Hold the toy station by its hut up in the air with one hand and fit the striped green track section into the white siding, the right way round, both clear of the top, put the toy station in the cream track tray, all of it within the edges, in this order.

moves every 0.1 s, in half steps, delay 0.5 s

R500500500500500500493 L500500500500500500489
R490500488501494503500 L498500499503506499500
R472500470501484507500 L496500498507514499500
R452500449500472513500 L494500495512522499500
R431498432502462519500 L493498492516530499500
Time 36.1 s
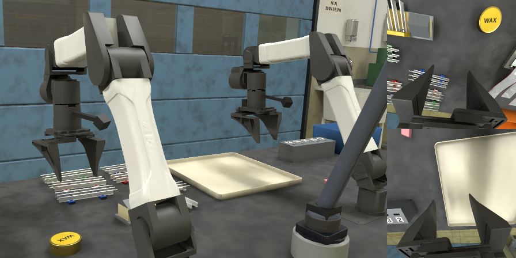C511 R556567540501600498421500438075 L440571449501600500421501438075

R421498422503456521500 L490496493518534500500
R420498419504454522500 L489496495520536501500
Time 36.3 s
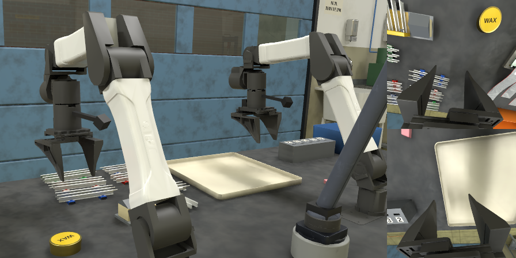C511 R556567540501600498421499438068 L440571449501600500421501439064

R424498419503456521500 L489496495521536499500
R425498417503456521500 L492498494521536499500
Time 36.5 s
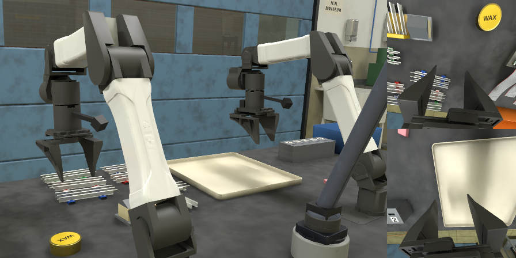C511 R551567535497600497428496431068 L439571448502600503416504445064

R423498414503454521500 L492498494521536499500
R421500413503454521500 L492496494520536501500
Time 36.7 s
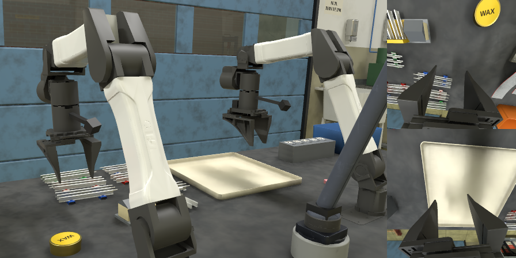C511 R545567529492600497436493423068 L438571447503600507412506453064

R420500415503454521500 L491496495520536501500
R421500417503454521500 L493496496519538498500
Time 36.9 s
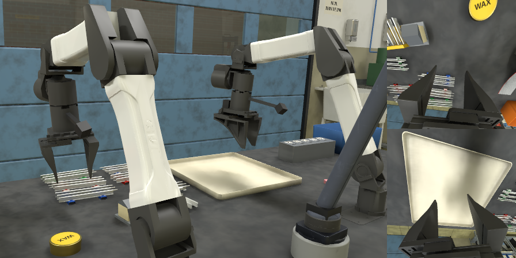C511 R537567521485599497450490414068 L437571447504599513407509465064

R421502417501454521500 L492496494519538498500
R419502417501456521500 L492494494521536499500
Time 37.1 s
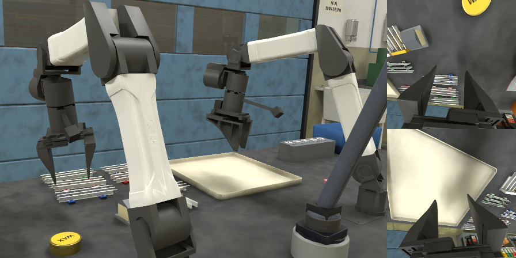C511 R529567513479598494464487408068 L436571446507598519403511478064

R418502414503456521500 L492494494521536499500
R421500413503454521500 L492496494521536499500
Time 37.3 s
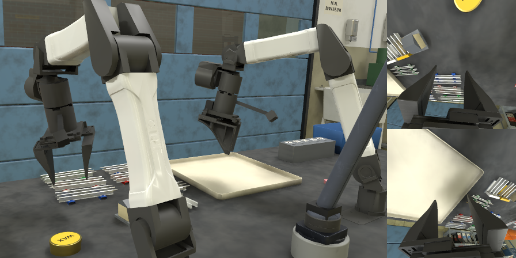C511 R521567504473596492480486403068 L436571445510597524401512491064

R423500414503454521500 L496496491518536500500
R423500414501454521500 L496496491518536500500
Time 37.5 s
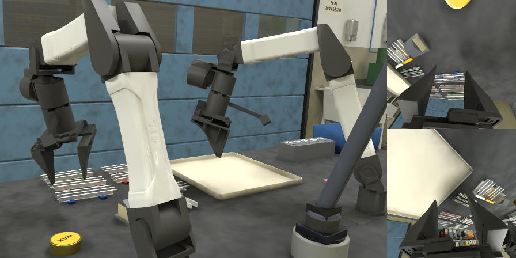C511 R514567496468594488496486401068 L435570445514595528401513505064

R422502411501454521500 L496494491519536498500
R420502410501454521500 L494494490519536498500
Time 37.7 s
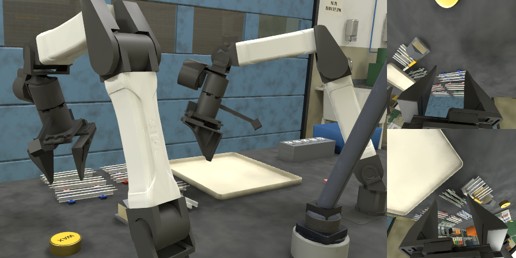C511 R506567487463591483512486402068 L434570444518593532402513518064

R427508418502460519500 L493496492519536498500
R435520429502468514500 L493498492519536498500
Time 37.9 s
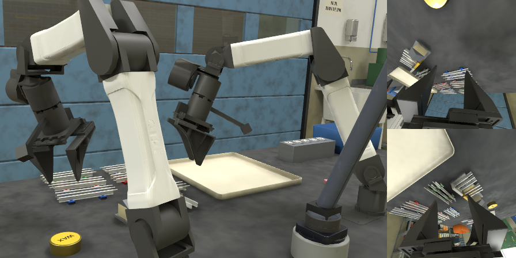C511 R498567479460589478528489405068 L433570444523591536406511531064

R453528447501478507500 L495498493517532497500
R467532468 L494498495513524497500
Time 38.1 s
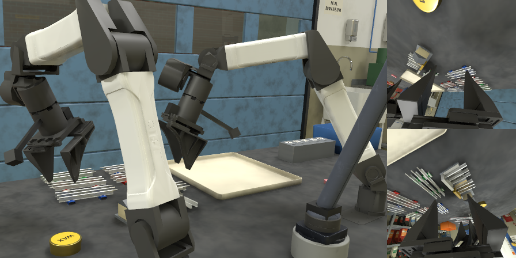C511 R491567471457586472543492410068 L432570443527588538410509543064

R484524483 L496498498508514497500
R495514493 L498498499
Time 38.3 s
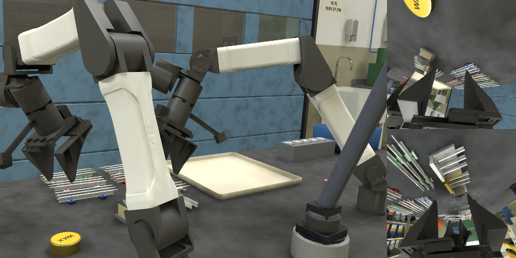C511 R483567462456583466557496418068 L432569442532586540417506555064

L500498500501502498500
hold
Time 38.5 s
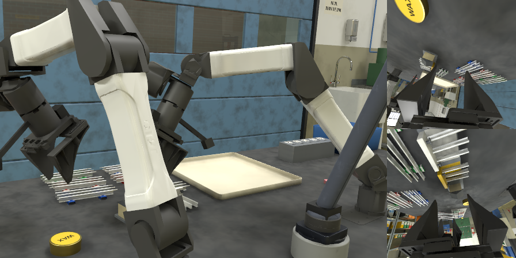C511 R477569456456581462564500423068 L431569441538583541424503565064

hold
hold
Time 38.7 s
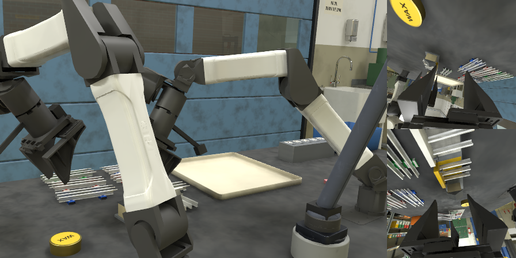C511 R474572453456581461566500425068 L431569440541581541429500571064

R491514482497498505500
R482522469494498508500
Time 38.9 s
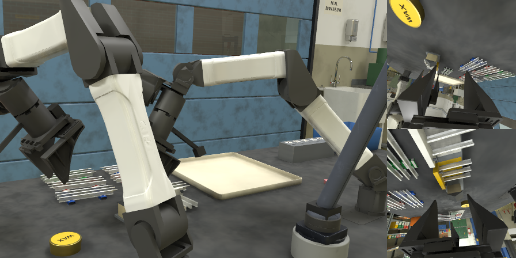C511 R474573453456581461566500425068 L431569440542581541430500572064

R480534461492498507500
R475536461494498508500
R472540466
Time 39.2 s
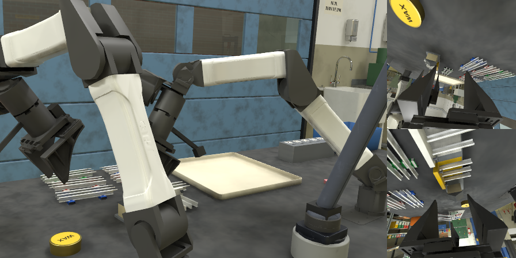C511 R474573453456581461566500425068 L431569440542581541430500572064

R476542472497500501500
R480536481
